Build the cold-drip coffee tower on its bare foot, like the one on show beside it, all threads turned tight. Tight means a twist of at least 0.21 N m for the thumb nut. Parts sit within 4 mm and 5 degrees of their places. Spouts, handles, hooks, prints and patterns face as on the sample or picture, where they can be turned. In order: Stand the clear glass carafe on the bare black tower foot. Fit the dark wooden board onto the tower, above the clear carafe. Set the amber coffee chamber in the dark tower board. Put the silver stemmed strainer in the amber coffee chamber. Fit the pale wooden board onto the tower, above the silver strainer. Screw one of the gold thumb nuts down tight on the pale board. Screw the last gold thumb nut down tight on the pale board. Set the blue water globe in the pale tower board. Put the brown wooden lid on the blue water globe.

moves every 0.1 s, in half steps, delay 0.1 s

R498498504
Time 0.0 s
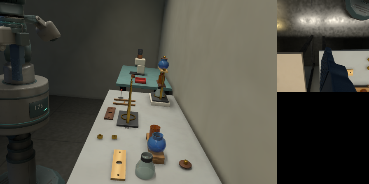C517 R407547407500600500531500595090e366458490

B504497500
B514488500
R502498500 B527477500
B537469500
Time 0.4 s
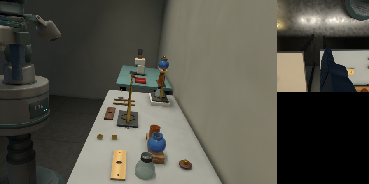C517 R409546405500600499531501595090e367458488

B541465500
B540466500
B532472500
B520483500
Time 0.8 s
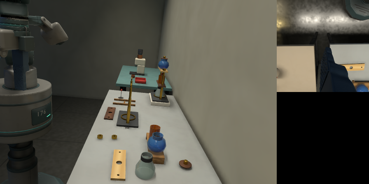C517 R421547386500600500531500595090e378458470

hold
hold
hold
hold
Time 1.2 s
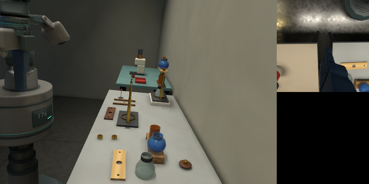C517 R422546383500600500531500595090e381458465

hold
hold
hold
R517510514500498500470
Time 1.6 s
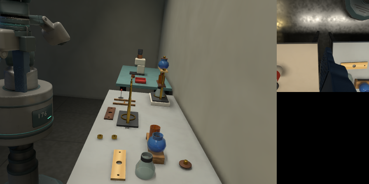C517 R423547383500600500531500595090e381458465

R539524527500494500500
R566540540500484500500
R577548549500474500500
R585552552500470500500
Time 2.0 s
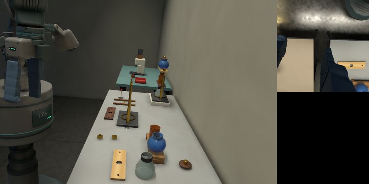C517 R432553388500600500524500597060e385459465

R585554554500468498500
R585554554500468498500
R585554554500468498500
R586554554500468500500
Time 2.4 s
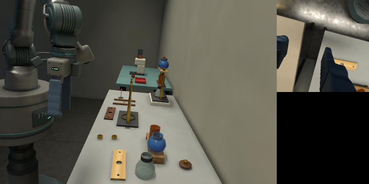C517 R449564398500600500502500600060e394462466

R587552552500468498500
R585554552500468498500
R585552552500468498500
R586554554500468498500
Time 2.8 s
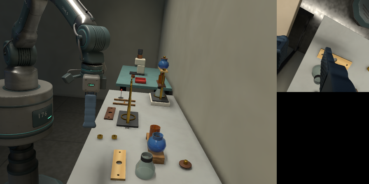C517 R467576408499600500480500598060e405468467

R586554554500468498500
R585554554500468498500
R585552552500468498500
R585554552500468498500
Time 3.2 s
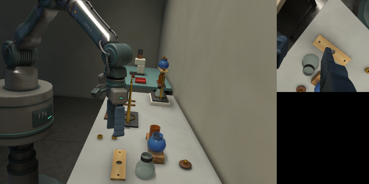C517 R485587418500600500458500591060e417476468

R585554552500468498500
R585556554500468498500
R581556551500470498500
R568558542498474498500
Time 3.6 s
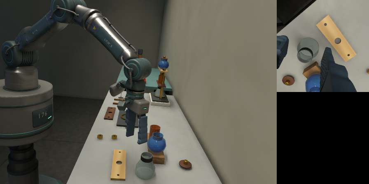C517 R502599428500600500439499579060e429488471

R553556532498482498500
R532546522500490498500
R515534512
R504516504
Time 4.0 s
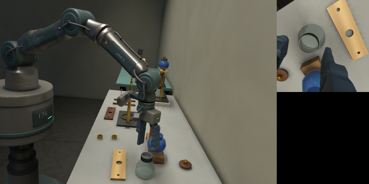C517 R512610433500600500430500571060e437500473

hold
hold
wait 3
R496496502
hold
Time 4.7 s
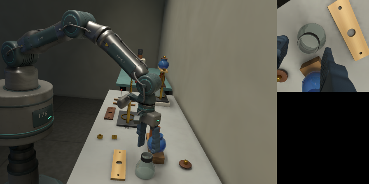C517 R513611433500600500430500572060e438501472

hold
R498496502
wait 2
R502514498
R507530495498500502500
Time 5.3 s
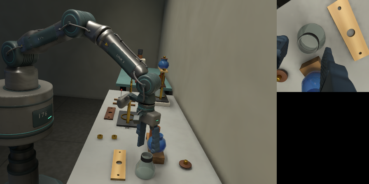C517 R512611433500600500430500572060e438501472

R507542495
R504538496
R500530498
R500520498
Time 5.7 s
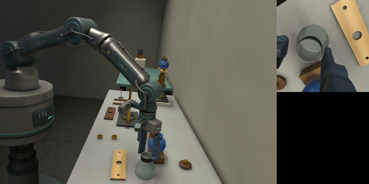C517 R514619432499600500430500572060e440507471

R500510500
hold
hold
hold
R500496502500500500473
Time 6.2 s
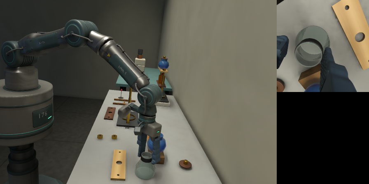C517 R514622432499600500430500572060e441510471

hold
hold
R498498502
hold
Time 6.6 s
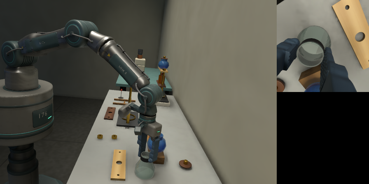C517 R514621432499600500430500572043e441510471

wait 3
R498472502500498498500
R498444504500496498500
R499408510500490500500
R500394522500484502500
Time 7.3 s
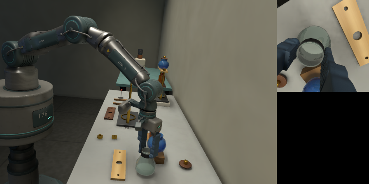C517 R514615432500600500429500570043e440506471

R502386536500478500500
R500390550500474500500
R500402568500472500500
R503416583500470500500
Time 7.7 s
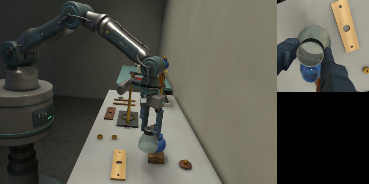C517 R514593440500600500418500558043e436493477

R501434599500470500500
R502446607500472500500
R501462613500472500500
R503474615500470500500
